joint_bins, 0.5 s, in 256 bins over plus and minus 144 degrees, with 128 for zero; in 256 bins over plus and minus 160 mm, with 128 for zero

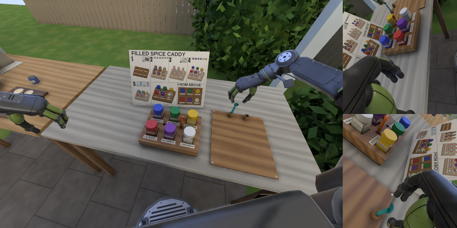R joints 87 69 -93 70 127 -73 -76, 485 -421 125, -1 0 -100, 35 94 -1, 38, tips 15 20 124, 23 72 126, 6 73 126, -10 40 67, -21 39 59. L joints 75 76 -64 98 120 -83 -57, 412 332 211, -1 0 -100, -17 99 0, 61, tips 15 -9 125, 24 -85 126, 6 -85 125, -10 -40 66, -21 -39 60. Torso joints 449. Base. Head -11 50. Camera 98 -15 566, 63 -12 -77, -19 -98 0

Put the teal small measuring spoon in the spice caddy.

123 127 126 126 131 133 123 58 128 131 128 128 121 128 128 123 128 128 128 128 128 128 128 128 128 128 128 128 128 128 162 128 128 128 128 128 128 128 128 128 128 128 128 128 128 128 129 128 128 128 128 128
